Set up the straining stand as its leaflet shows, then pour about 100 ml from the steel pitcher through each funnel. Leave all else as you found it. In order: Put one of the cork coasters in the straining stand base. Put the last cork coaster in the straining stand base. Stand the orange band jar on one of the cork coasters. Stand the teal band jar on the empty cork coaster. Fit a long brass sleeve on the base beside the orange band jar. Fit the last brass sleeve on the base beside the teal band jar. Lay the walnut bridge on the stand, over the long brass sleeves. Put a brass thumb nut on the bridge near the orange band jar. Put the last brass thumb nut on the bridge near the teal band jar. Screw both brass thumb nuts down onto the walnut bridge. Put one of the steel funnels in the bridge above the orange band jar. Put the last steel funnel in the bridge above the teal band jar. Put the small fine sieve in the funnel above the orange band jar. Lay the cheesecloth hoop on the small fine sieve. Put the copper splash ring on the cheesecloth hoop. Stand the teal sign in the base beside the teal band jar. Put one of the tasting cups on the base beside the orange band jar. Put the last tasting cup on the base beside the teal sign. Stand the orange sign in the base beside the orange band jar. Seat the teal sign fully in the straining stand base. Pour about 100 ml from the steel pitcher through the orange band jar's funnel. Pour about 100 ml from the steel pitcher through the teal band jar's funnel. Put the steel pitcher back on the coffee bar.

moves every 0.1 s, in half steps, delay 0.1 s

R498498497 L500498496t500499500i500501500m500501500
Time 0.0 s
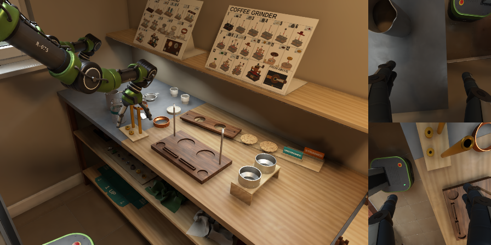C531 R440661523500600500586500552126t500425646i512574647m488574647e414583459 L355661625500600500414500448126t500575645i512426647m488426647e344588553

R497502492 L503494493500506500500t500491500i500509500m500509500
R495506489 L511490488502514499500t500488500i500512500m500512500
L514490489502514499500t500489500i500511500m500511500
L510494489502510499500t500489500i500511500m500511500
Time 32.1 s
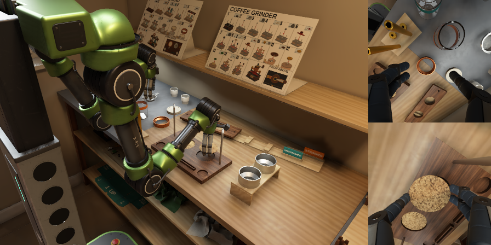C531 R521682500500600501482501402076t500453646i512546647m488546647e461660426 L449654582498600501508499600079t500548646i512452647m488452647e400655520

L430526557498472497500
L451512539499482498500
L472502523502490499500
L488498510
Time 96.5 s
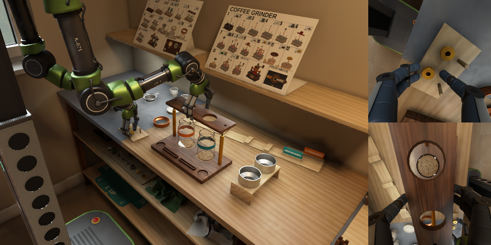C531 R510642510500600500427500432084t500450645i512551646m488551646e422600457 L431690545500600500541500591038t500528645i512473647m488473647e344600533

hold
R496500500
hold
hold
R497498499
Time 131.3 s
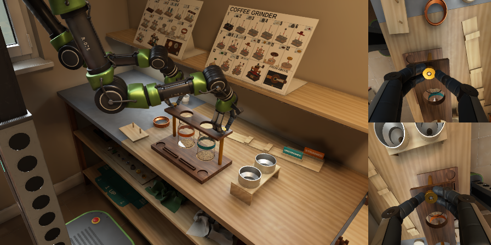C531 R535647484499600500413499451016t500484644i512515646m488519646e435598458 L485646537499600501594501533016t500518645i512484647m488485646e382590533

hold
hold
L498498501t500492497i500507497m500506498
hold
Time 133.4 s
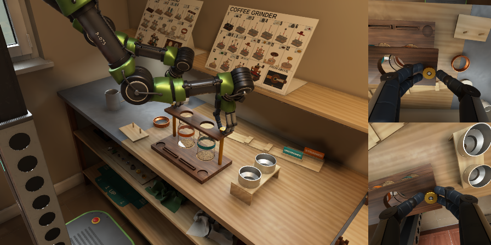C531 R534647485500600500554500416021t500481644i512518645m488520646e457590459 L484646537499600500434499575026t500522645i512479647m488479647e413564529

Rm500499499
R497498499500500500500
Rt500500501i500499501m500499500 Lt500498500i500504500m500504500
Rt500501501i500497501m500501500 Lt500496500i500506500m500505500
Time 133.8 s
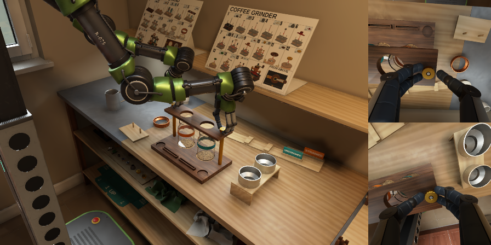C531 R534647485500600500554500416021t500481644i512518645m488520646e458590459 L484646537499600500434499575026t500522645i512479647m488479647e413563529

Lm500505500
Rt500503501 Lt500496501i500501500m500504500
R496498500t500501500m500499500 Lt500499500i500503499m500502499
Rt500504498i500496498m500496499 Lt500494497i500507497m500506497
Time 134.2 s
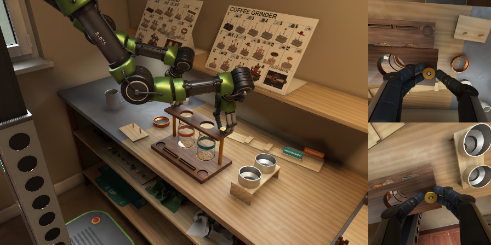C531 R534647485500600500554500416020t500482645i512516647m488521646e458590459 L484646537499600500434499575019t500519646i512482647m488483647e414563529

Rt500505498 Lt500491496i500510497m500508497
Rt500505498i500494498m500495499 Li500509497
R496498500500504500500t500506498i500494498m500494499 L494496499499504498500t500493497
R497498499500534500500t500508498i500493498m500494499 L496496500499542498500
R497498499500572500500t500508497i500493498m500493498 L497498499499586498500
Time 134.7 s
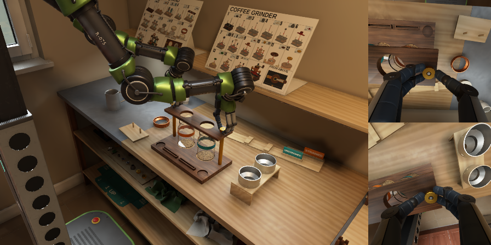C531 R534647485500600500552500415018t500483645i512515646m488519646e457590459 L484646537499600500436500577017t500518645i512483647m488484646e412566529

R497496499500602500500 L497498499500622500500m500506498
R497496499500614500500t500509497i500493498m500492498 L497496499502636499500
R497498499502616499500t500510496i500491497m500491497 L496496500502640499500
R497498499501616497500t500511496i500490497m500490497 L496496500502640499500t500490497i500508497m500506498
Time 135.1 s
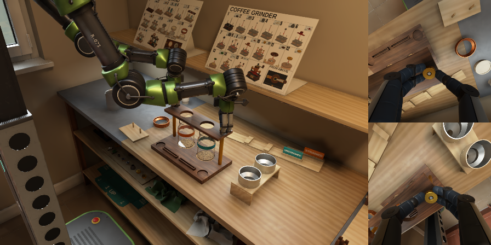C531 R535647485499600500506500400017t500483644i512515646m488519646e450593458 L484646537499600499489501599017t500519644i512484647m488485646e401576528

R496498498501616497500 L496498500502640499500t500489496i500509497m500508497
R496498498499616498500 L497498499501638497500t500487496i500510497m500509497
R497498499499616498500 L497498499499636498500
R497498499501612497500 L497496499499632498500
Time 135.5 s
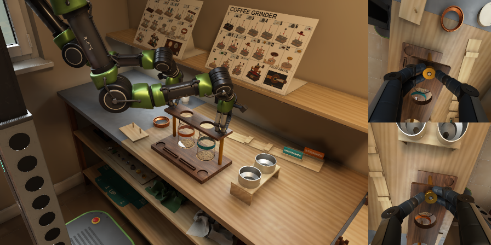C531 R535647484499600500434499425016t500483644i512514646m488519646e437597458 L485646537499600500574501567016t500518645i512484647m488485646e384588531

R498496501501582497500 L498496501501598497500i500510496
R497496502501544497500 L498496501500554496500
hold
hold
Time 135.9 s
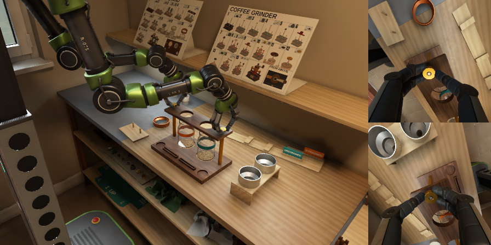C531 R535647484500600500408500461016t500483644i512514646m488519646e434598458 L485646537500600502598499520016t500518645i512484647m488485646e380590533

Lt500490496i500510496m500508497
Rt500510497i500492497m500492498 Lt500494498i500507498m500505498
R497496502500498500500t500504499i500497499m500496499 L497498499498498501500t500497499i500503499m500502499
R497498502500492500500t500499500i500501500m500501500 L496498500498490501500t500501500i500499500m500499500
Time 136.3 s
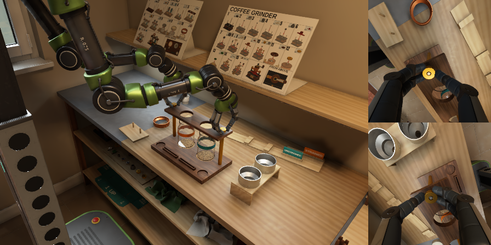C531 R535647484500600500408500461017t500483645i512514647m488519646e434598458 L485646537500600501598500520017t500518645i512483647m488484647e380590534

R498498504500464500500t500498500i500502500m500502500 L496498500500458500500t500502500i500498500m500499500
R498498504500430500500t500498500i500502500m500503500 L496498500500418500500t500503500i500497500m500498500
R498498504500404500500 L496498500500386500500m500498500
R497498502500392500500m500500499 L498498501500370500500
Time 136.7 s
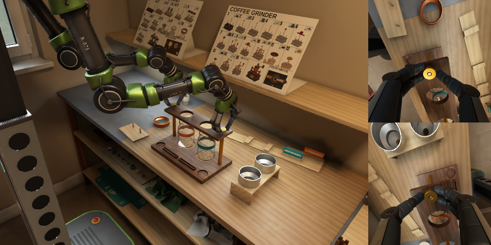C531 R535647485499600500425499433022t500481645i512518647m488522646e437597458 L484646537499600500583501556023t500522645i512480647m488482647e383589532

R497498502502388499500m500498500 L498498501502364499500
R498496504502386499500i500499499 L498498501502362499500
R498496504502386499500 L498498501503362501500i500499500m500498500
R497496502500386500500 L497498502501364502500
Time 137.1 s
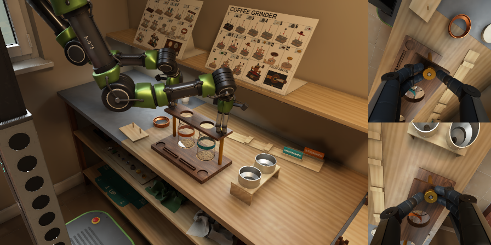C531 R534647485500600500475500403022t500480645i512518647m488520646e443596457 L484646537500600499526501597024t500522645i512480647m488481647e392584529

R497496502500386500500 L497496502501364502500
R497496502501388502500i500498500 L494496502501364502500
R495496503501414502500i500499500 L492494503503396501500
R494496502501450502500 L492494503503440501500
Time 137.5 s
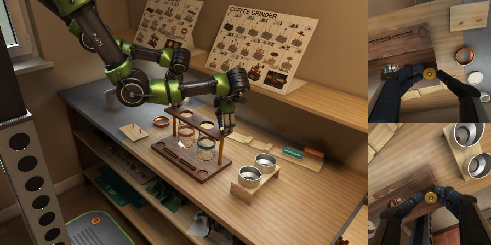C531 R535647485500600500547500412021t500480645i512517646m488521646e456590459 L484646537500600500442500581026t500522645i512479647m488479647e412566529

hold
L493496500
Rm500499499
R497498499m500498499
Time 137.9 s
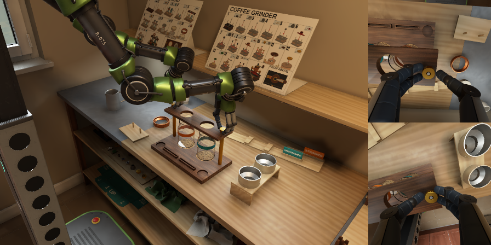C531 R534646485500600500554500416022t500480645i512518646m488521646e457590459 L484646537499600500434499575026t500522645i512479647m488479647e413564529

hold
Rt500504500i500501500m500501500 Lt500496501i500507500m500506500
Rt500502499i500498499m500499500
Rt500506498i500494498m500495499 Lt500496500
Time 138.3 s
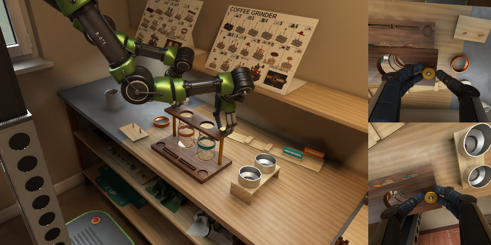C531 R534647485499600500554500416020t500482645i512518646m488521646e458590459 L484646537499600500434499575020t500519646i512482648m488482647e413564529

Rt500510496i500490497m500491498 Lt500497499i500504498m500502499
Rt500511495i500490497m500491497 Lt500492496i500507496m500506497
Rt500512496m500491497 Lt500487494i500511495m500510496
R497498499500512500500m500491497 L496498500500514500500i500511496m500510496
R497498499500546500500t500511496i500491497 L497498499499556498500t500488495i500512496m500510496
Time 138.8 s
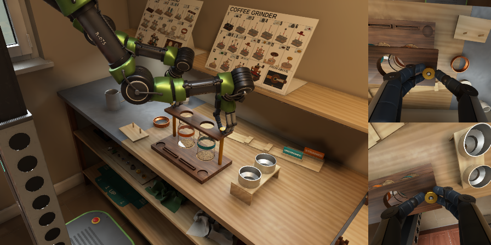C531 R534647485500600500554500416017t500483644i512515646m488519646e457590459 L484646537499600500434499575017t500517645i512483647m488484646e413564529

R499498498500582500500 L497496499499598498500
R497496499499606498500 L497496499499628498500
R497498499501614497500 L497496499500638500500m500509497
R497498499502616499500 L497496499502640499500
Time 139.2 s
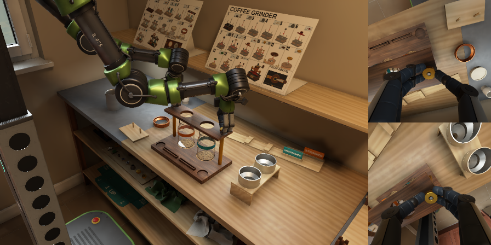C531 R535647485499600499509499400016t500484644i512514646m488519646e449594458 L484646537499600499485501599016t500518645i512484646m488485646e400578528

R497498499502616499500 L497496499502640499500
R496498498502616499500 L497498499501640497500
R496498498499616498500 L497498499501638497500
R496498498499614498500 L497498499501636497500
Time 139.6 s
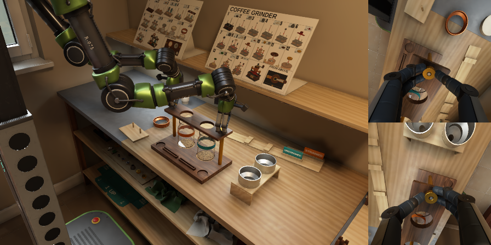C531 R535647484499600500443500418016t500484644i512514646m488519646e439597457 L485646537498600500564501577016t500518645i512484646m488485646e386587531

R497498499499604498500 L497496499501624497500
R497496499501572497500 L499496498500584496500
L497496499498542497500
hold
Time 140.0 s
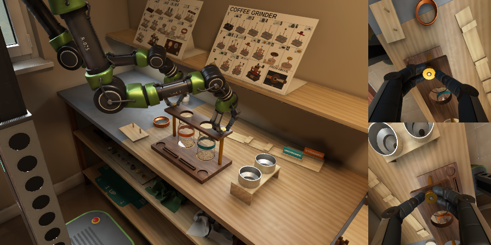C531 R535647484499600500408500460016t500484644i512514646m488519646e434598458 L485646537500600501597500522016t500518645i512484647m488485646e380590533

hold
hold
R497498502500496500500t500507497i500494498m500493498 L497496499500496500500t500491497i500508497m500506498
R497498502500486500500t500502499i500498499m500498499 L497496499500486500500t500497499i500502499m500502499
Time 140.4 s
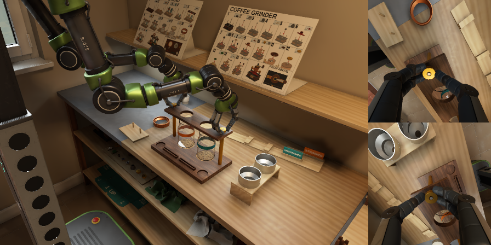C531 R535647484500600500408500462016t500484644i512515646m488519646e434598458 L485646537500600501598500520016t500518645i512484647m488485646e380590534

R497498502500456500500t500499500i500501500m500501500 L496498500500450500500t500501500i500499500m500499500
R496498505500424500500t500498500i500502500m500502500 L496498500498412501500t500502500i500498500m500498500
R496498505500402500500 L497498502500382500500t500502500i500498500m500498500
R497498502500392500500 L497498502500368500500i500498500
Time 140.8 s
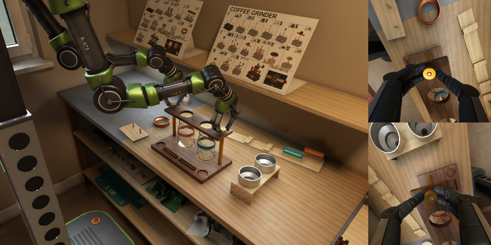C531 R535647484499600500423499437021t500481644i512518646m488521646e437597458 L484646537499600500586501551021t500521645i512483647m488483646e384589531

R498498501502388499500m500498500 L498498501502364499500
R497496502502386499500i500498499m500498500 L498498501502362499500
R497496502502386499500 L498498501503362501500
R497496502502386499500 L497496502503362501500t500499500i500498500m500499500
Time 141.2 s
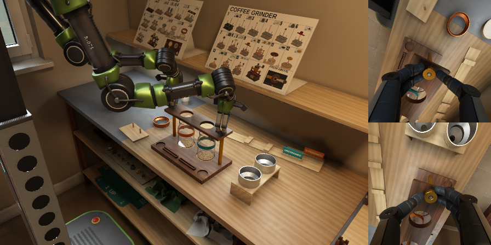C531 R535647485500600500479500402021t500481644i512518646m488520646e446595457 L484647537500600499522501598023t500521645i512481647m488481646e396580528

R497496502500386500500 L494496502501364502500t500500501m500498500
R495496503501390502500i500499500 L494496502501368502500
R495496503501420502500 L494494502501404502500
L494494502
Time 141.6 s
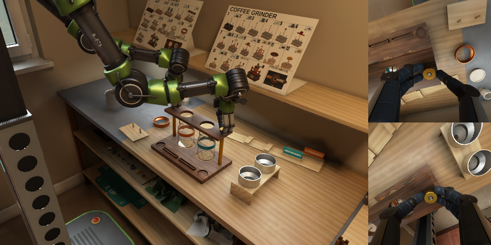C531 R534647485500600500537500407021t500481644i512517646m488520646e454591458 L484647537500600499453500588024t500521646i512479647m488480646e409569528

R496498500500486500500 L491496501500484500500t500500499
L493496500
Lt500501500
Rt500501501i500502501m500501500 Lt500497500i500504500m500503500
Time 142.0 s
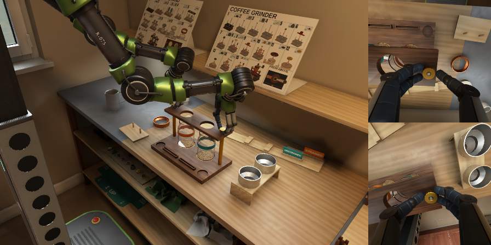C531 R534647485500600500554500416021t500481644i512517646m488520646e458590459 L484646537499600500434500575025t500521645i512479647m488480646e413564529

Rt500502501 Lt500496500i500505500m500504500
Rt500503501 L496498500t500495500i500505500m500504500
Rt500501500i500498500m500499500 Lt500499500i500501500m500501500
Rt500505498i500494498m500494499 Lt500494498i500505498m500504499
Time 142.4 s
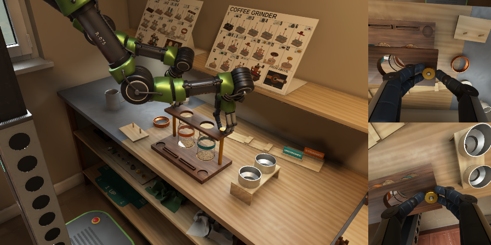C531 R534647485500600500554500416021t500482645i512519647m488521646e458590459 L484646537499600500434500575019t500519646i512482647m488482647e413564529

Rt500506497i500493498 Lt500489495i500509496m500508497
R497498499500504500500t500506497m500494498 L496498500500504500500t500487494i500511495m500510496
R497496499500536500500t500507497i500494498m500494498 L497498499500542500500t500488495i500510496
R499496498500572500500 L497498499499586498500i500511497m500510497
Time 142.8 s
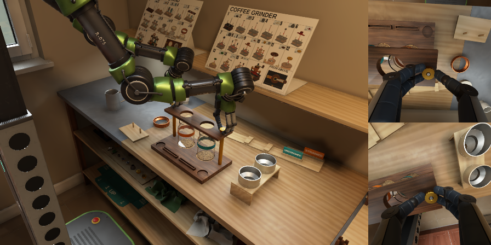C531 R534647485500600500549500413018t500483644i512516646m488519646e457590459 L484647537499600500439500579016t500517644i512484646m488484646e412565529

R499496498500602500500t500508497i500494498m500493498 L497498499499622498500
R499496498500612500500 L497496499501636497500i500510497
R499496498501616497500t500509497i500493498m500492498 L497498499502640499500
R499498498501616497500t500510496i500492497m500491497 L497498499502640499500
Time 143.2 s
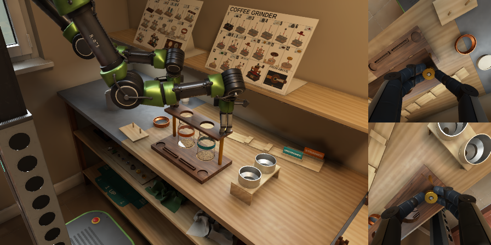C531 R535647485499600500488499401017t500483644i512516646m488519646e447594457 L484647537499600499510501600016t500517644i512484646m488484646e397580528

R496498498501616497500t500511496i500491497m500490497 L497498499502642499500
R496496498499616498500 L497498499501642497500
R496496498499614498500t500511496 L496498498501640497500
R496496498501610497500 L496498498500634496500
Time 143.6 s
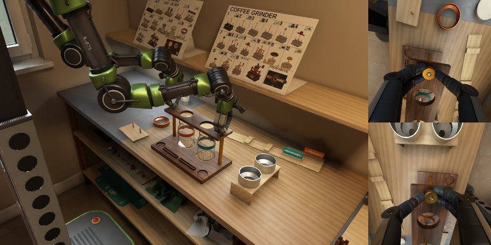C531 R535647484499600500427499431016t500484644i512515646m488518646e437597458 L484647537498600500581501559016t500518644i512484646m488484646e384588531

R497496499501582497500 L498496497500598496500
L497496499500554496500
hold
hold
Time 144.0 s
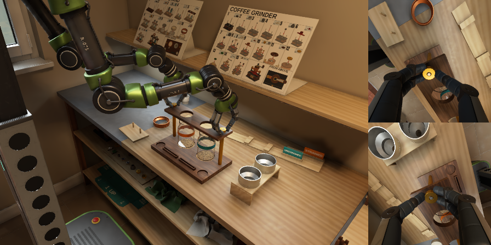C531 R535647484500600501408500462016t500484644i512516646m488519646e434598458 L485646537500600501598500520016t500518644i512484646m488484646e380590534

hold
R498496501500496500500t500509497i500493498m500492498 L497498499500496500500t500489496i500508497m500507497
R497496502500488500500t500504499i500497499m500496499 L497498499500486500500t500495499i500503499m500503499
R497496502500458500500t500499500i500501500m500501500 L496498500500450500500t500501500i500499500m500499500
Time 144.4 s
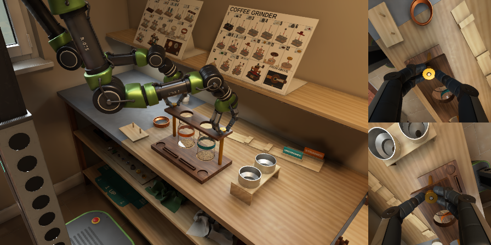C531 R535647484500600500409500459017t500484644i512516646m488519646e435598458 L485646537500600501598500522017t500518645i512484646m488484646e380590533

R497498502500426500500t500498500i500501500m500502500 L496498500500412500500t500502500i500498500m500498500
R497498502500400500500t500498500i500501500 L496498500500382500500t500502500i500498500m500498500
R497498502500390500500 L497498502500368500500i500498500
R497498502502386499500 L498498501502362499500
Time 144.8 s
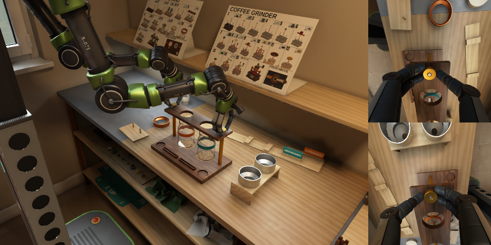C531 R535647485499600500433499425022t500481645i512518647m488521646e437597458 L484647537499600500575501566022t500521645i512482646m488482646e384589531

R497496502502386499500m500499500 L498496501502362499500t500500499
R497496502502386499500 L497496499503362501500
R495496503500386500500 L496496500503364501500
R495498503500386500500 L494496502501364502500t500500501i500498500m500498500
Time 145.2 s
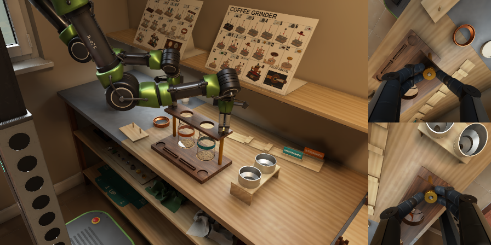C531 R535647485500600500504500400022t500481645i512518647m488520646e449594458 L484647537500600500491500600023t500521644i512481646m488481646e400577528

R495498503501390502500 L494496502500368500500
R496496500501422502500 L494496502501404502500
R496496500501458502500 L494496502501448502500
Lt500501500
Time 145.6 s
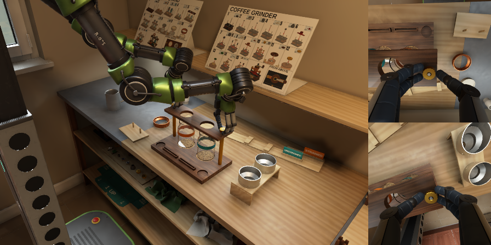C531 R534647485500600500553500415022t500481645i512518647m488520646e457590459 L484647537499600500435499576025t500521645i512480646m488479646e413564529

R496496500
Rm500499499
hold
hold
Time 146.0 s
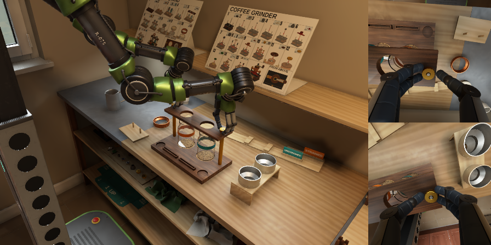C531 R534647485500600500554500416022t500481645i512518647m488520646e458590459 L484646537499600500434500575026t500522645i512480646m488479646e413564529

Rt500503501m500501501 Lt500496500i500505500m500504500
hold
Rt500499500m500501500 Lt500496500i500505500m500504500
Rt500503498i500496499m500496499 L496498500t500499500i500501500m500501500
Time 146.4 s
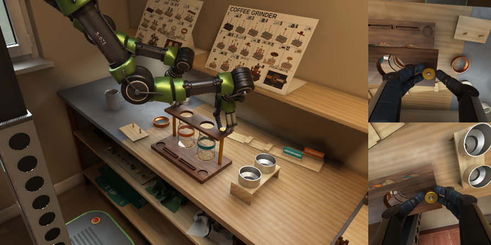C531 R534647485499600500554500416021t500482646i512518647m488522647e458590459 L484646537499600500434500575020t500519645i512482647m488482647e413564529

Rt500508496i500492497m500492497 Lt500495498i500504498m500504499
Rt500512495i500489496m500489497 Lt500490496i500508497m500507497
R498498501500518500500 L496498500500522500500t500489495i500509496m500509496
R498498501499554498500 L498496501499564498500t500488496i500510497m500509497
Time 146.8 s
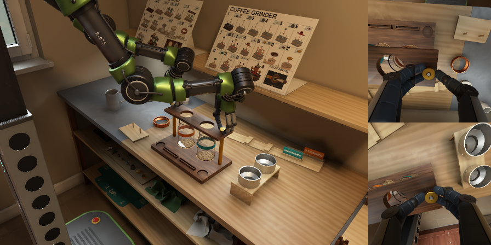C531 R534647485499600500553500415016t500484644i512515646m488519646e458590459 L484647537499600500434500576017t500518645i512483646m488483646e414563529

R499498498499588498500 L498496501499606498500
R499496498500608500500i500493498 L498496501501630497500t500490496i500508497m500507498
R499496498502614499500 L497496499502638499500t500489496i500509497m500508498
R499498498502616499500 L497498499502640499500t500492497i500507498m500506498
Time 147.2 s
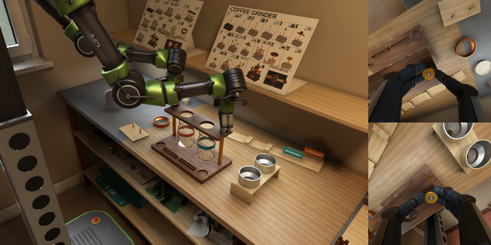C531 R535647485499600499497499400016t500484644i512515646m488519646e448594458 L484647537499600499500501600017t500518645i512484646m488484646e399578528

R498498497501616497500 L497498499502640499500t500491497
R496498498501616497500 L497498499501640497500t500489496i500508497m500507497
R496498498499616498500 L497498499501638497500t500488496i500510497m500508497
R496498498500614500500 L497496499499636498500t500487495i500510496m500509497
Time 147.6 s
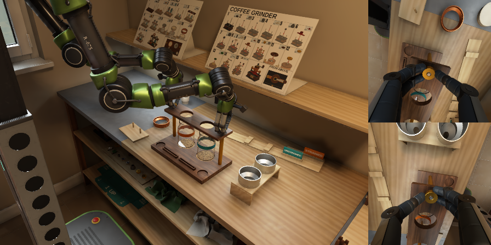C531 R535647484499600500434499425016t500484644i512515646m488519646e438597457 L484647537499600500574501567017t500518645i512484646m488484646e385588531

R497496499501598497500 L497496499501618497500
R497496499501564497500 L499496498501576497500i500509497
hold
hold
